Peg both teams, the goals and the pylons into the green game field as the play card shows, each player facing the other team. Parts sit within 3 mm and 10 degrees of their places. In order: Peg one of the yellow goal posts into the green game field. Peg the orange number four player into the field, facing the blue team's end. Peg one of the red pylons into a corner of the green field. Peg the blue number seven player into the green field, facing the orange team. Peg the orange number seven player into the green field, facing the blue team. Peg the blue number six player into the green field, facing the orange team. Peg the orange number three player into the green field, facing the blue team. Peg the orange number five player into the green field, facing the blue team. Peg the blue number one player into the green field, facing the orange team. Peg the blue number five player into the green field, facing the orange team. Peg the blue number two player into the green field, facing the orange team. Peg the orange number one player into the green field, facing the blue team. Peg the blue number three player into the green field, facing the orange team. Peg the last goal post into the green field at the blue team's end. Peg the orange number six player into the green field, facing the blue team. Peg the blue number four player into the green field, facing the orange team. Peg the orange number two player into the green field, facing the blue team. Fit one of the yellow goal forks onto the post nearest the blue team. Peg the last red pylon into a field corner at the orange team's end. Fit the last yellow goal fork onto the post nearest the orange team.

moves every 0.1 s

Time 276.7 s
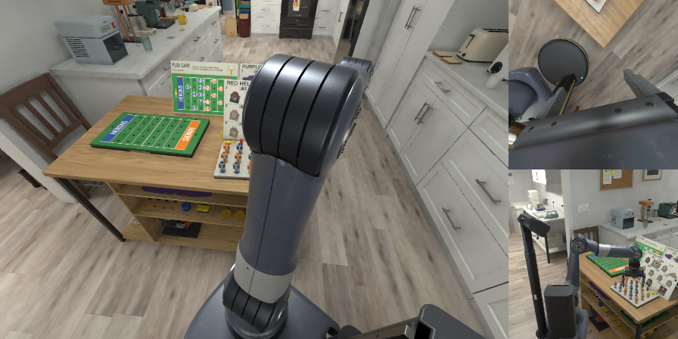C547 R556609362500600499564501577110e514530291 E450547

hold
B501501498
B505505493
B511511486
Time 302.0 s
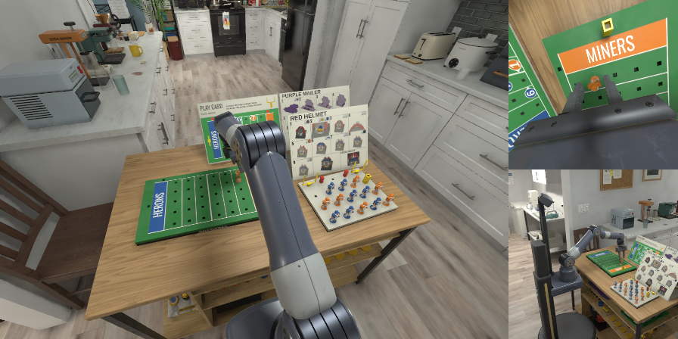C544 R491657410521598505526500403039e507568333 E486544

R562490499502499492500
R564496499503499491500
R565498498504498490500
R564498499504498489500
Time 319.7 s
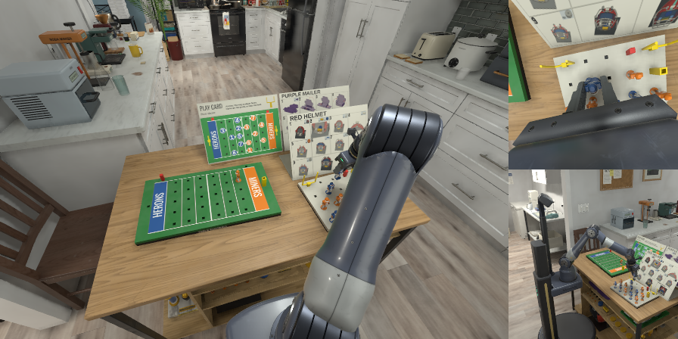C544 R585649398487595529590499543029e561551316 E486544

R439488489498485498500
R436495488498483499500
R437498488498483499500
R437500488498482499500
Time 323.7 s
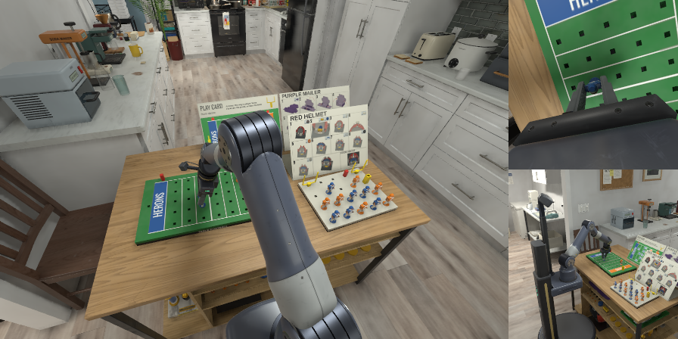C544 R449667373467594492476500597029e501557321 E486544

R501506499
R501505499
hold
R501500500
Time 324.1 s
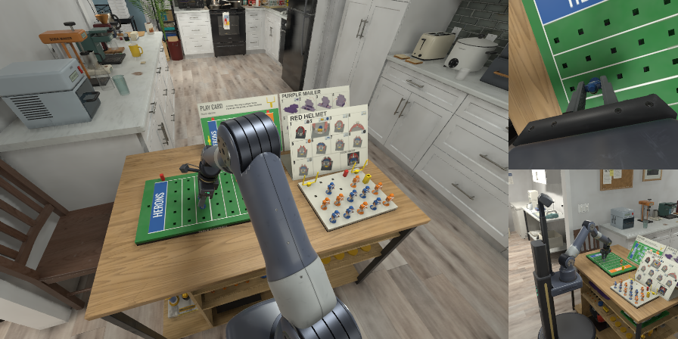C544 R449669373467594492475500597029e500558322 E486544

hold
hold
R501500500501500500510
hold
hold
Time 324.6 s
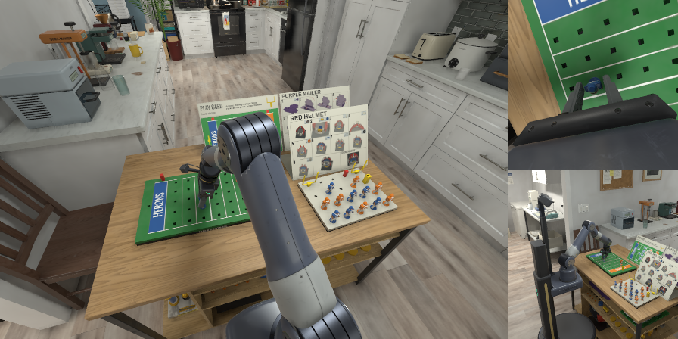C544 R449670374467594492475499597039e500558322 E486544

hold
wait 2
R501493499
R502486499
R508476499
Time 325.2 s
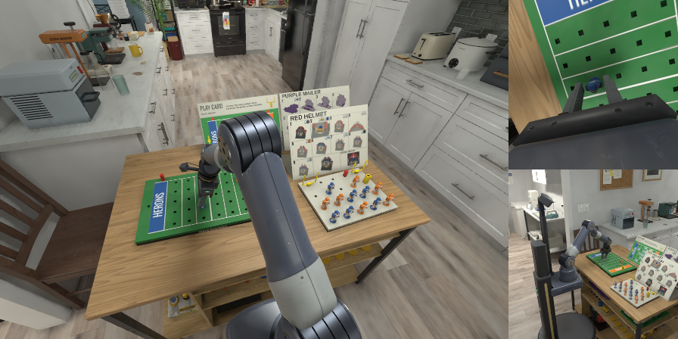C544 R449667374467594492476499597039e501557321 E486544

R518470499500499499500
R536477500
R554489501500500499495
R562497501500500499500
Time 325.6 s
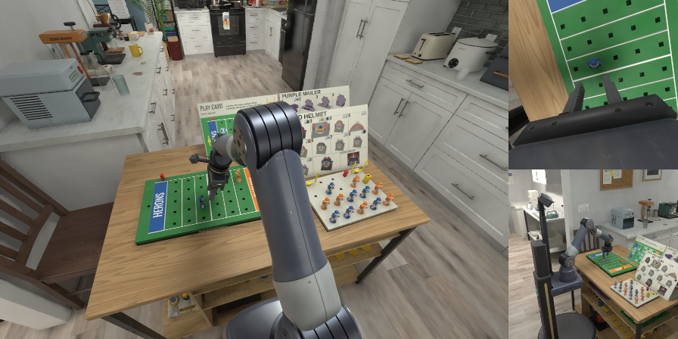C544 R464658374468594492475499597034e510550317 E486544

R563499501500499498500
R563499501
R564500501501499498500
R563500501501499498500
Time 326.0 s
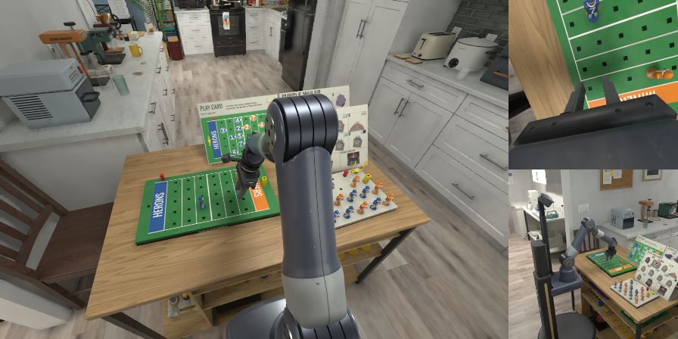C544 R487658375469595492474500597034e522546316 E486544

R562500501501499498500
R562500502500499497500
R564500502500499497500
R563500501
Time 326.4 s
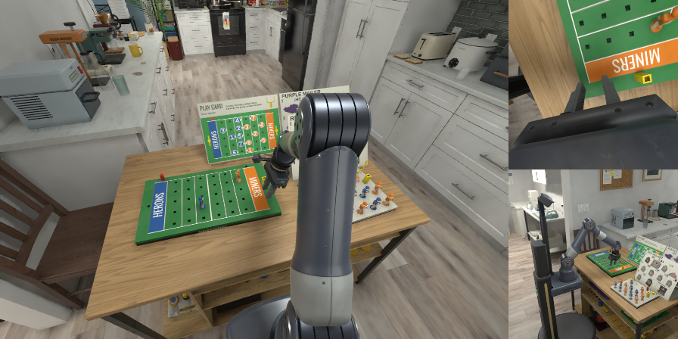C544 R517658376472596493472499596034e533545316 E486544

R563500501501499498500
R563500502501499497500
R563500502501499497500
R563500501500499497500
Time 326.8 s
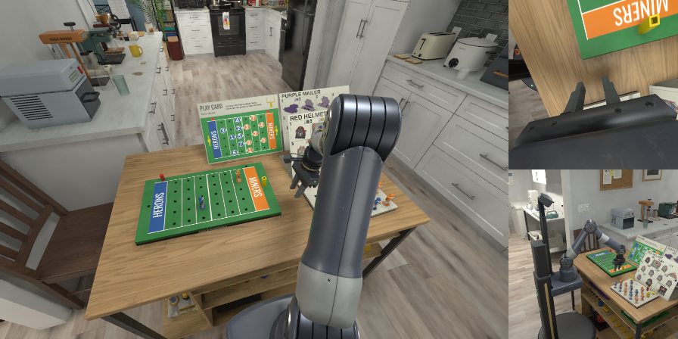C544 R544658377475596494471499596034e545547316 E486544

R562500501500499497500
R562500502
R563500501501500497500
R563499501501499497500
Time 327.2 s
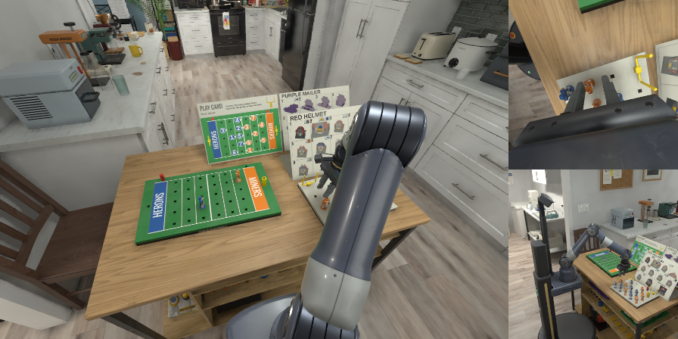C544 R571658377477597494470499596034e556551318 E486544

R562499501
R562500502500499498500
R563500501500499497500
R561500501
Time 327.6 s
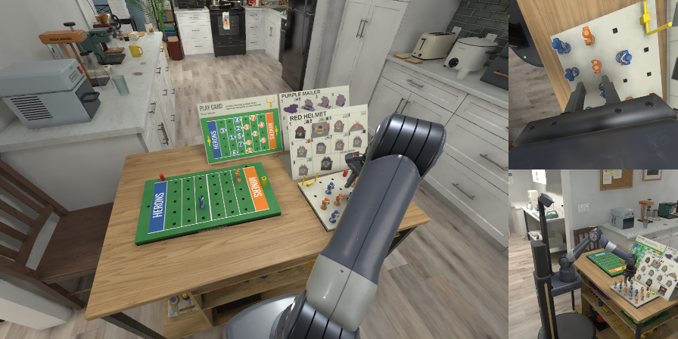C544 R598658378480598494469500595034e569558320 E486544

R562499501501500498500
R561499501501500498500
R560500501501499498500
R553501501500499498500
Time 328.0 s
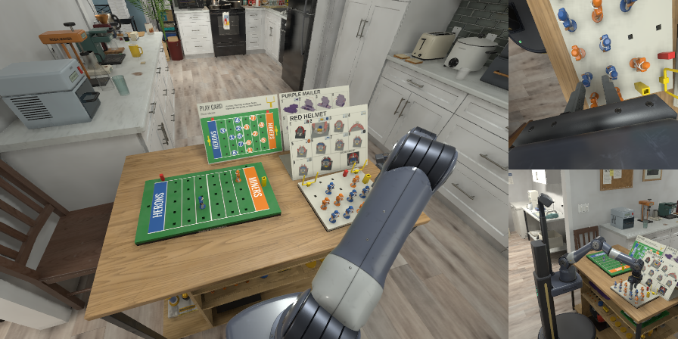C544 R625658379482598494468499595034e583571322 E486544

R542502500
R528503500
R516504500
R506502500
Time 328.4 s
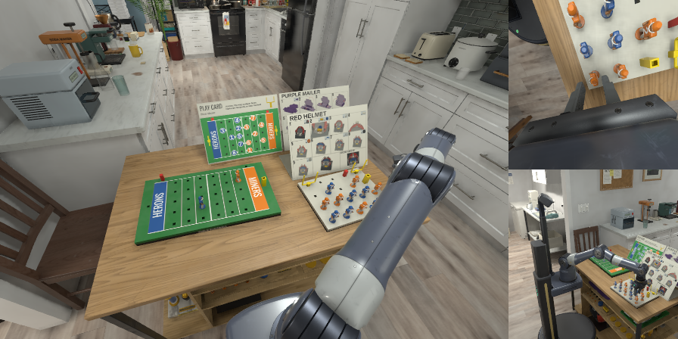C544 R638660379483598494468500595034e590583323 E486544

hold
hold
hold
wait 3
R498499500
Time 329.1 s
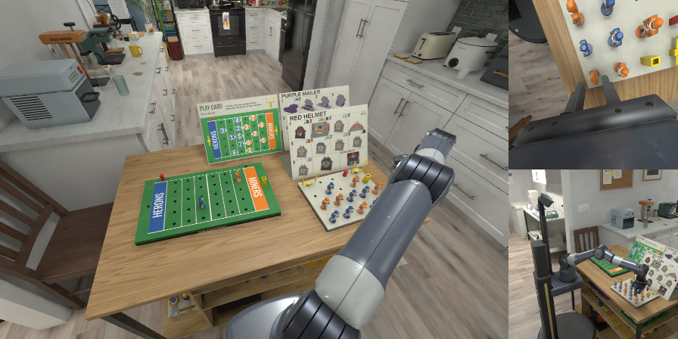C544 R639660379483598494468500595034e591584323 E486544

hold
hold
hold
R499507499
R499516499
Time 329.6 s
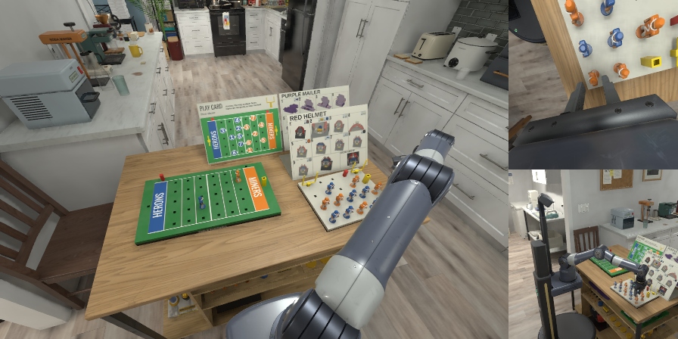C544 R638662380483598494468500595034e591584323 E486544

R499524499
R500526499
R499521499
R499513499
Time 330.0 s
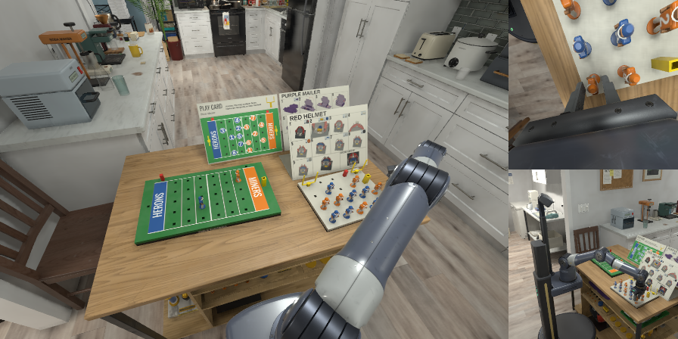C544 R638672379483598494468500595034e592588324 E486544

R500505500
hold
hold
R499499499500500499466
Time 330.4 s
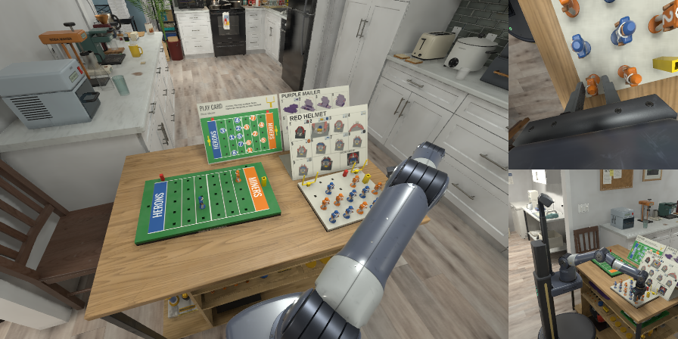C544 R638673379483598494468500595034e592589325 E486544

hold
hold
hold
hold
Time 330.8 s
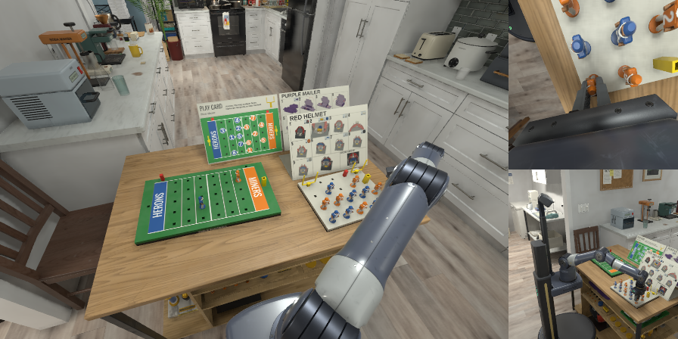C544 R638673379484599494468500595014e592588325 E486544

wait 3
R499496499
R499491499
R499483499
R498476500
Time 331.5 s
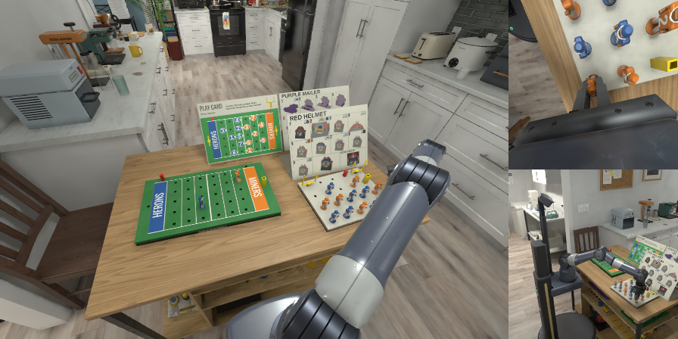C544 R638671379484599494468500595014e591586324 E486544

R495469501500503500500
R489463502500505500500
R475461505500508499500
R460464508500510499500
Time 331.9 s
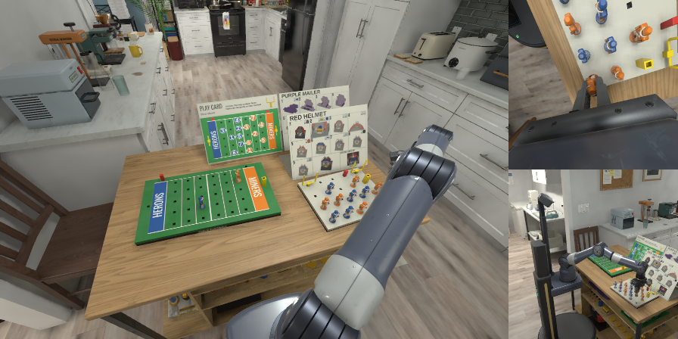C544 R633655381484599495475500597014e586577322 E486544

R447471512500512499500
R443481513500513499500
R439488514500514499500
R438492515500516499500
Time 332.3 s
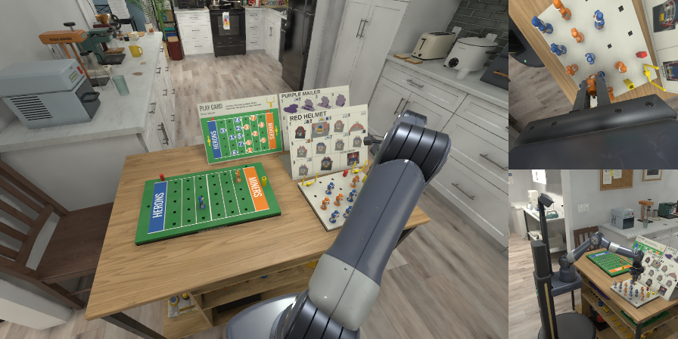C544 R609646386486599498494501600014e572561321 E486544

R438496515500516500500
R437498515500517500500
R438499514500517499500
R437499514500518499500
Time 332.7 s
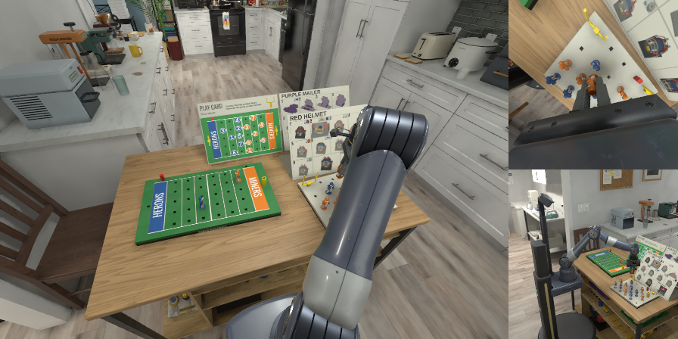C544 R583645393488599501519501598014e558554320 E486544

R437499515501518500500
R437499515501519500500
R439499515501519501500
R438499515501519501500
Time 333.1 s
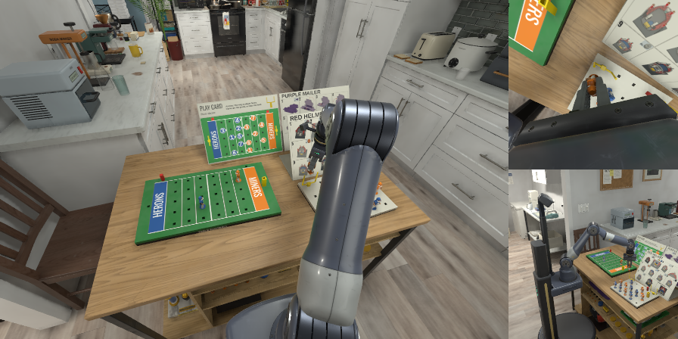C544 R556645400490599505545500589014e545550321 E486544

R439499515501518501500
R438499514501518501500
R438499514501518501500
R438499515501518501500
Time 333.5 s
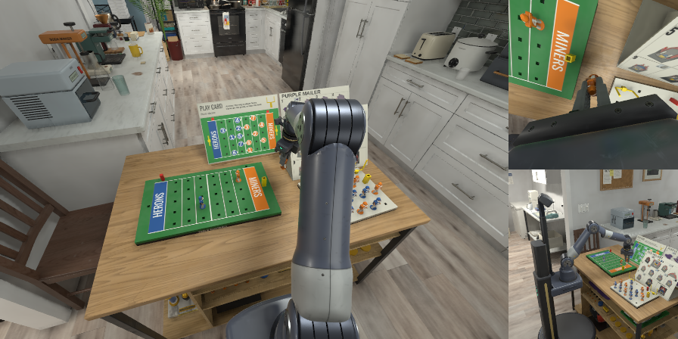C544 R529645406492599509568499573014e533551323 E486544

R439499515501518501500
R439499515501517501500
R439500514501516501500
R439503514501516502500
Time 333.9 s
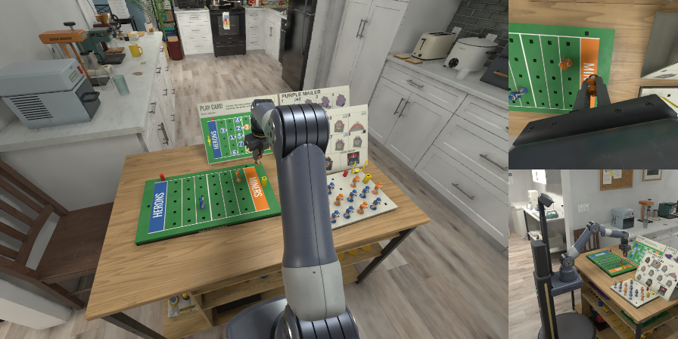C544 R502645413494599512584499554014e521556327 E486544

R439507514501515502500
R441511514502514502500
R446520513502513501500
R454527511501511501500
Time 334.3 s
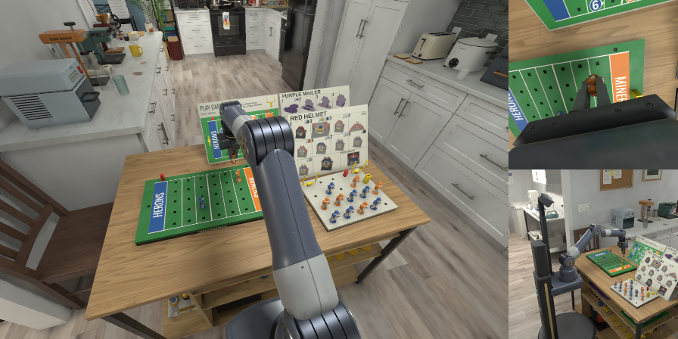C544 R477651419496599515594499535014e508567334 E486544

R469531508501509502500
R485530504501506502500
R495522501501503501500
R499513500
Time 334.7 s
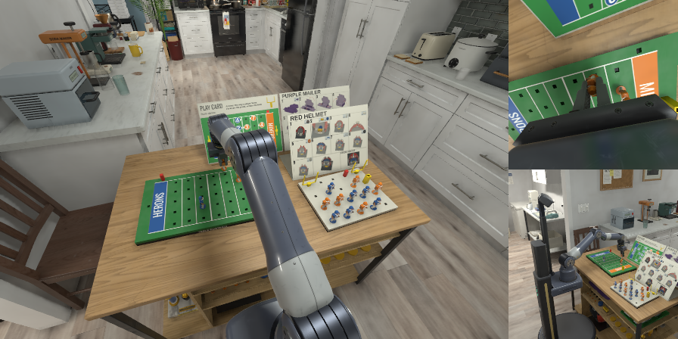C544 R467663421496599516597500525014e502577337 E486544

R501505500
hold
hold
R501499499500501500500
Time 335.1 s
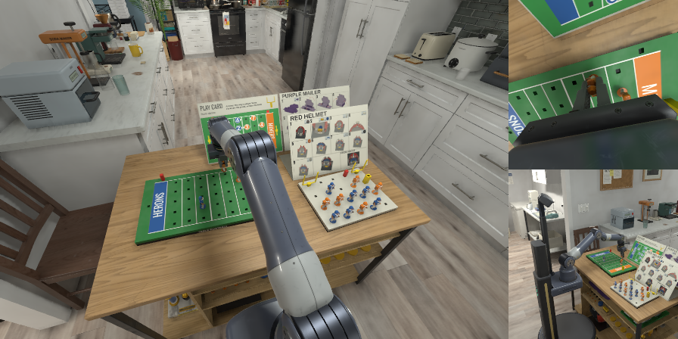C544 R467665421496599516597500525014e502577338 E486544

hold
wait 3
R502499499
R503499499
hold
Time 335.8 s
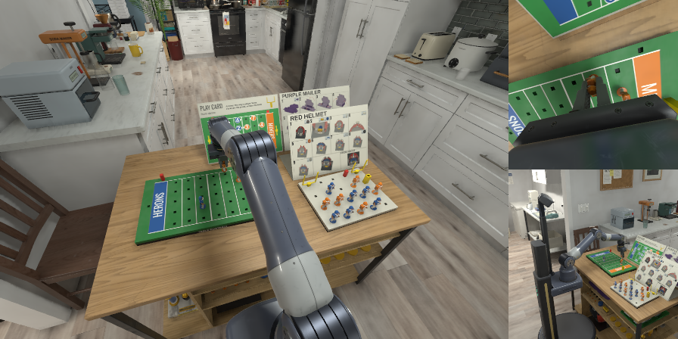C544 R468665421496599516597500524014e502577338 E486544

hold
hold
R501503499
R501507499
R501509499
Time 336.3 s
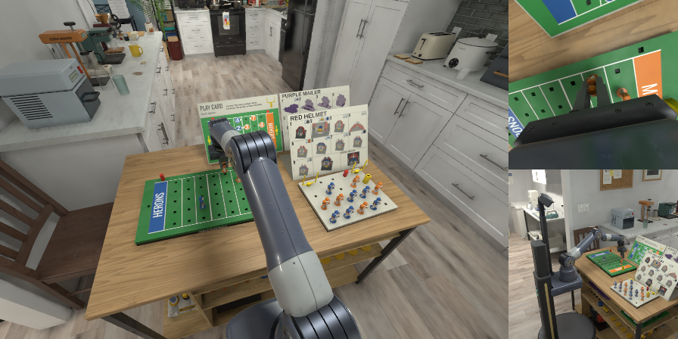C544 R468667421496599516597500524014e502578338 E486544

R501508499
R501507499
R501507499
R501506499
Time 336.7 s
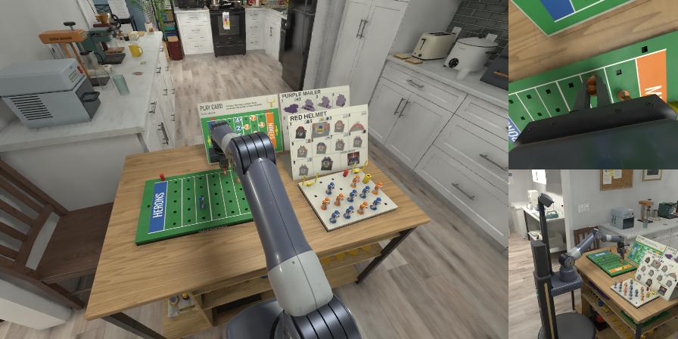C544 R468670421496599516597500524014e501579339 E486544

R501505499
hold
hold
R501500500500500500515
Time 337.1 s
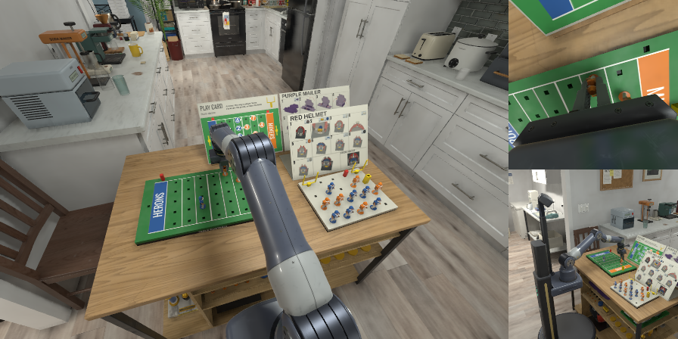C544 R468672421496599516597500524014e501580339 E486544

hold
hold
hold
hold
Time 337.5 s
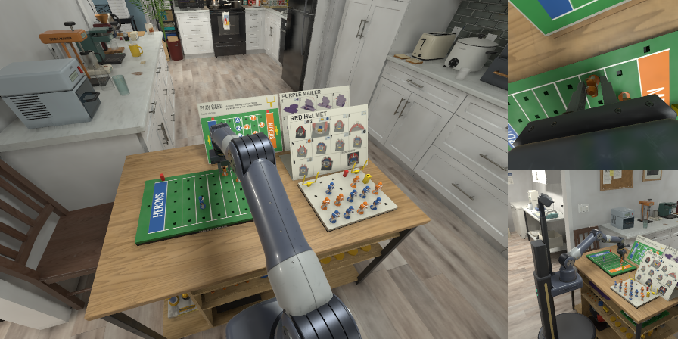C544 R468672421496599516597500524029e501580339 E486544

hold
R500493499
R500485499
R501473499
R503465498
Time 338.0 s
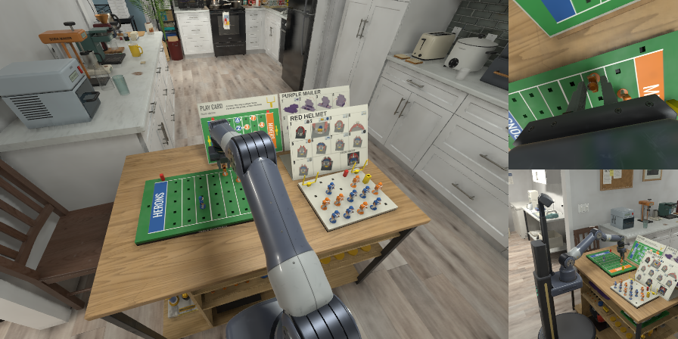C544 R468668421496599516597500524029e502577338 E486544

R516468492500499500500
R531477485501499500515
R544487480
R552495476501500500500
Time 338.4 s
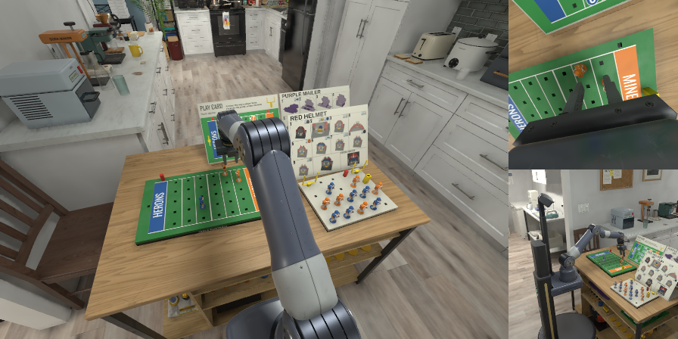C544 R479656416496598518597500525043e509564332 E486544

R557499474502499501500
R557500474502499501500
R556500474502499500500
R556500475502499500500
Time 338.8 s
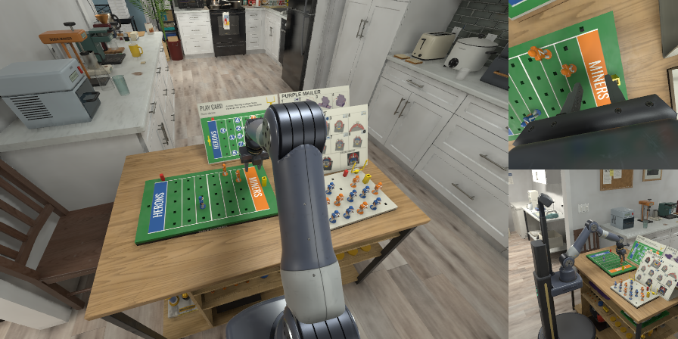C544 R504656405494598521596500527044e521552323 E486544

R557499474502499500500
R557499474502499500500
R557499474503499501500
R556499474503499501500
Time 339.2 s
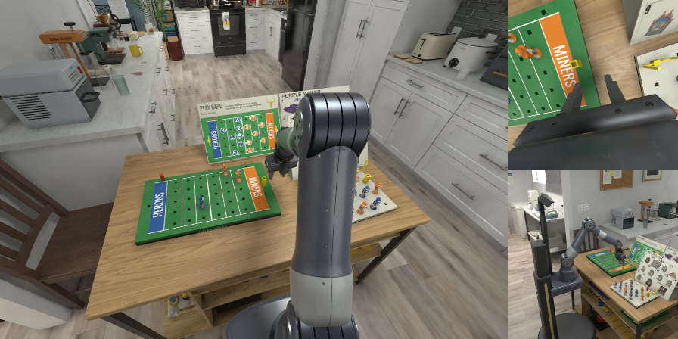C544 R528655394492597524596501529044e533544314 E486544

R556499474502499500500
R557500474502499500500
R556500475502499500500
R557500474502499500500
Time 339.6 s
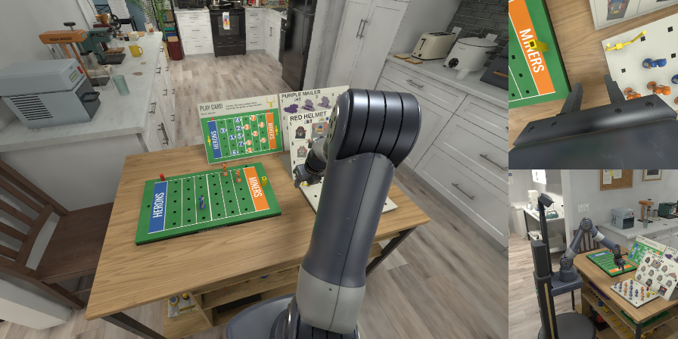C544 R552655383491596528595501530044e543541307 E486544

R556499475502499500500
R557499474502499500500
R555500475502499500500
R554501475502499500500
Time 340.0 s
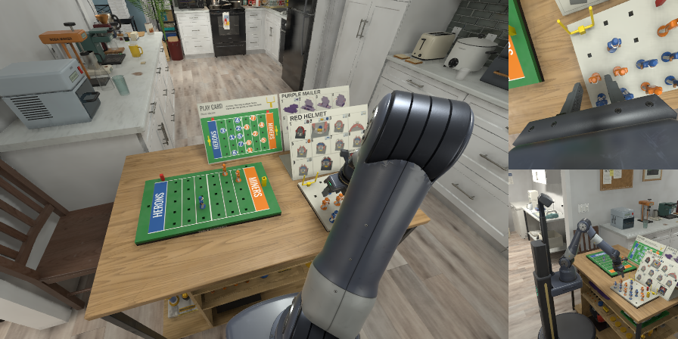C544 R577655373489595531595501532044e554540301 E486544

R546505479
R538509483501500499500
R523510490
R511509495
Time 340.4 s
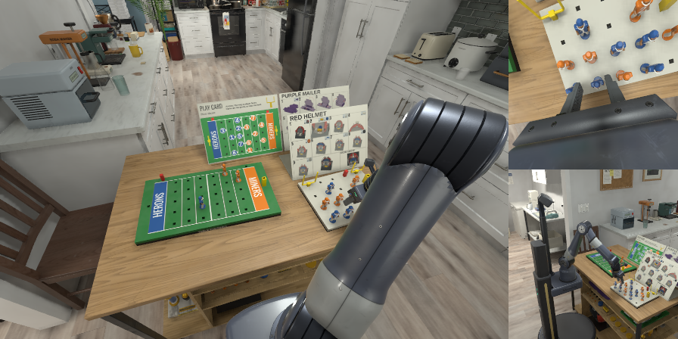C544 R592658366489594533595500532044e562542300 E486544

R503505498500500500500
hold
hold
R499500500
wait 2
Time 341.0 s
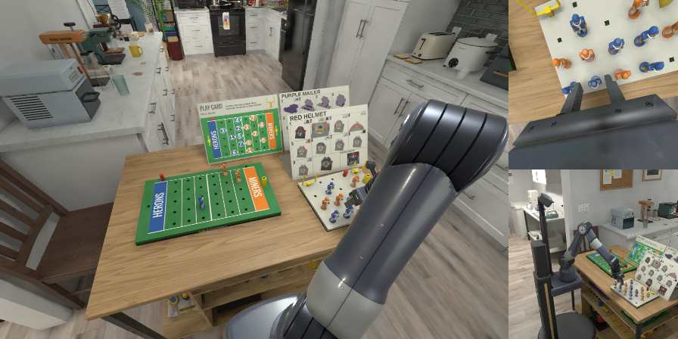C544 R593660365489594533595500532044e563543301 E486544

R499500500
hold
R499500500
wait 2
R500506500
R500514500
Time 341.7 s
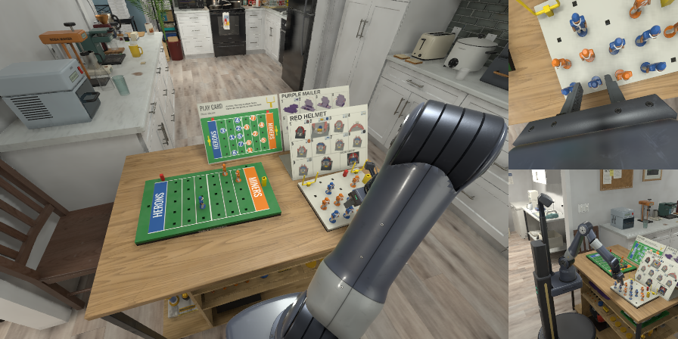C544 R593662366489594533595500532044e563543301 E486544

R500521500
R499523500
R499519499
R500511499
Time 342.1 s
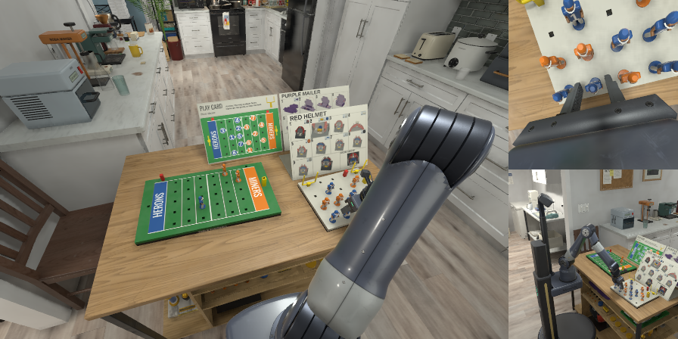C544 R593670365489594532595500532044e567547306 E486544

R500505499
R500501500
hold
R500499500500500500460
R500499499500500500460
R500500499500500500460
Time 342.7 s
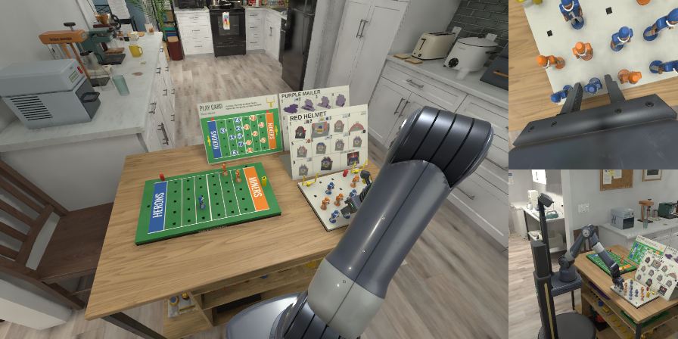C544 R593671365489594533595500532044e567548307 E486544

hold
hold
hold
R499499500500500500460
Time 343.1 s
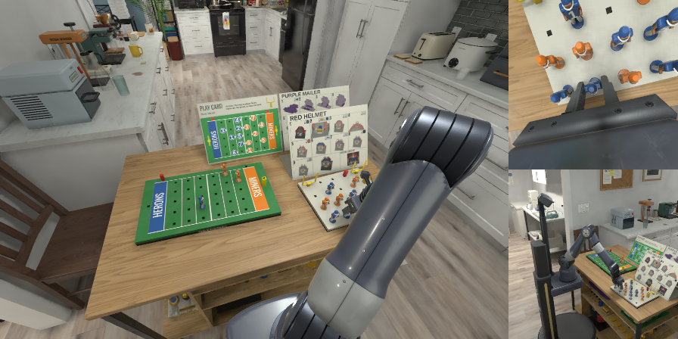C544 R593671365489594533595500532030e567548307 E486544

hold
hold
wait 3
R500496500
R500492500
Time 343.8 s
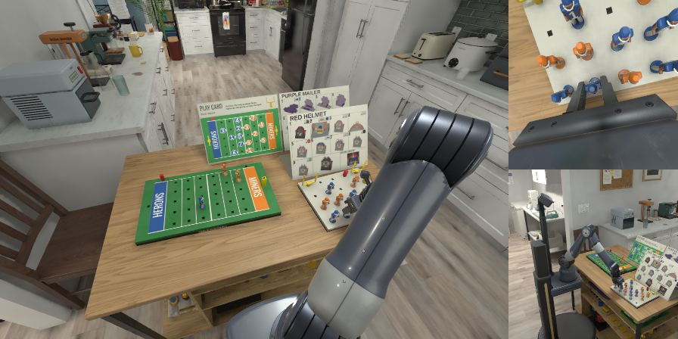C544 R593671365489594532595500532029e567548306 E486544

R500484499
R498477499500499500500
R493470499499497499500
R485465499499495499500
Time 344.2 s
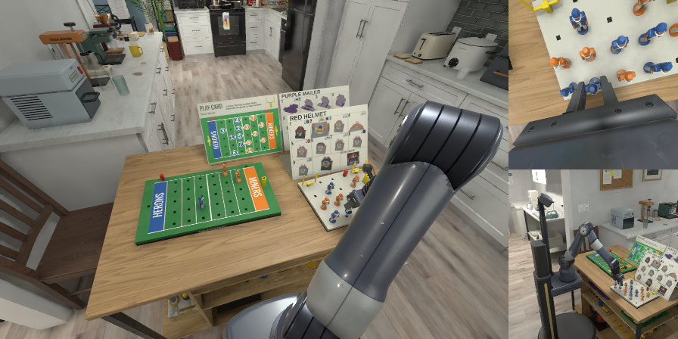C544 R592662365489594532594500534029e563543302 E486544

R470466498499491499500
R454471497498488499500
R443480497498487498500
R437488496498485498500
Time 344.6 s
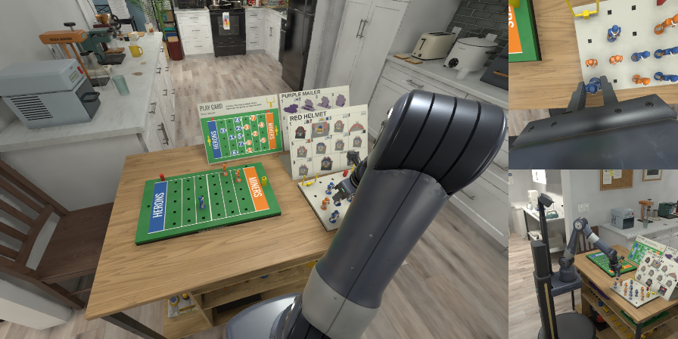C544 R574649365487595528588498548029e550536294 E486544

R435495496498484499500
R437498496498483499500
R435499497498482500500
R435500497498481500500
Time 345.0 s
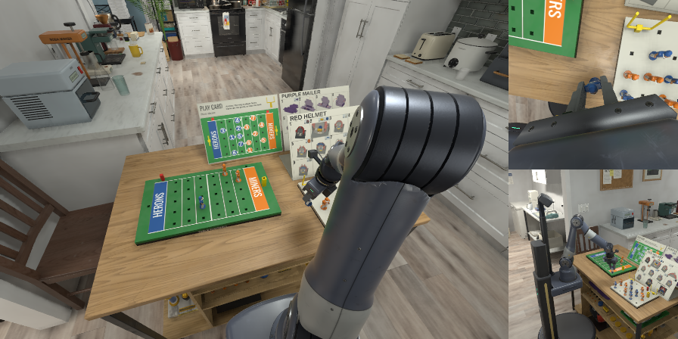C544 R547648363483596521573498569029e540533290 E486544

R436501496498481500500
R435500496499481501500
R434499496499480501500
R435499497499480501500
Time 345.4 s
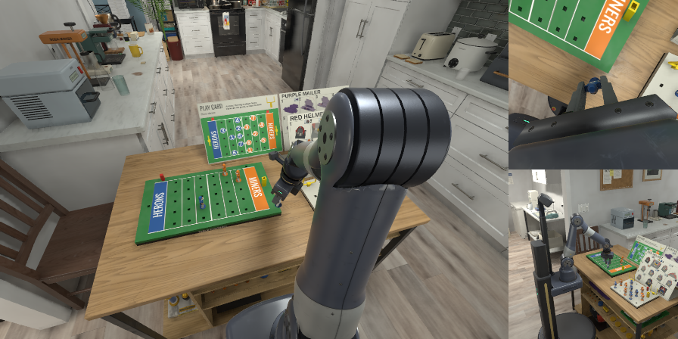C544 R519648361479597513550499586029e532533291 E486544

R435500497499480502500
R436500497499480503500
R436500497499481503500
R435500497500481503500
